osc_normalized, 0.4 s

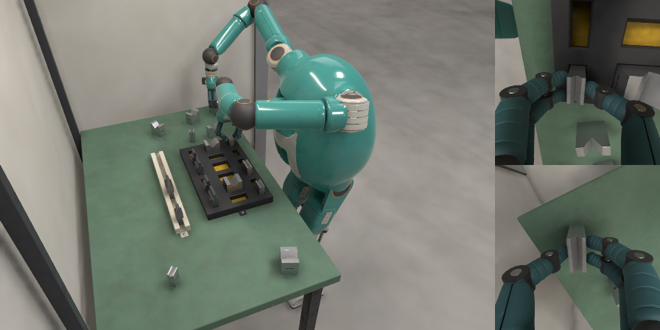R 256 -491 49, 0 -1 -100, 35 94 -1, 19, tips 0 -18 146, 12 17 146, -12 17 147. L 287 -171 58, -5 1 -100, 100 -1 -5, 17, tips 0 16 143, 12 -18 146, -12 -18 146. Base. Camera 689 1041 926, -29 -73 -62, -93 37 -1

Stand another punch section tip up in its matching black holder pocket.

[-0.001, 0.000, -0.002, 0.000, 0.000, 0.000, 1.00, 0.000, 0.106, -0.056, 0.000, -0.078, -0.035, 0.000, -0.075, -0.034, 0.001, 0.001, 0.044, 0.000, 0.000, 0.000, 0.49, 0.000, 0.055, 0.011, 0.000, -0.044, 0.005, 0.000, -0.045, 0.005, 0.000, 0.000, 0.000]
